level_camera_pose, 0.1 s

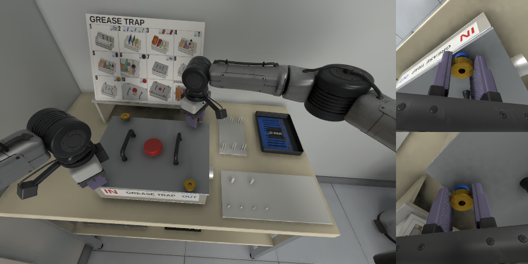R 14 435 443, 0 100 0, -56 0 -83, 28. L -236 434 220, 0 100 0, -64 0 77, 27. Base. Camera 615, 4 75 66, 100 -6 0
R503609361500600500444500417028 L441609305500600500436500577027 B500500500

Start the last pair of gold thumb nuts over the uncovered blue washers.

R503609361500600500428500430000 L441609305500600500454500589000
